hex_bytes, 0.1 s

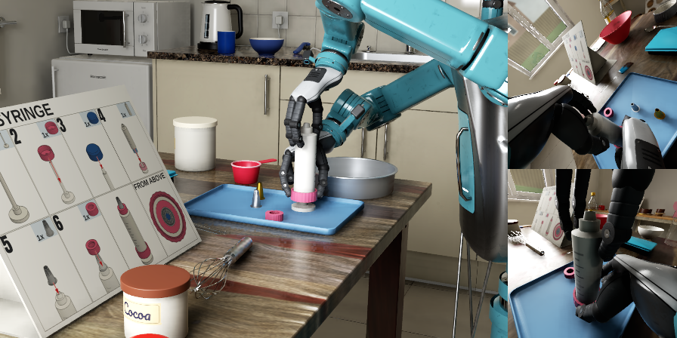R 103 389 1463, 0 79 -61, -100 -1 0, 30, tips 15 15 124, 15 75 125, 6 45 63. L 104 280 1458, 0 100 0, 60 0 80, 51, tips 15 -14 124, 22 -80 125, 4 -80 125. Base. Camera 429, 0 23 97, 100 -1 0

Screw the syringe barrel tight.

800800800800800800D878008008008008008008008008008068038007FF8016D5ACA7FA7CE800800838800800834800800800800
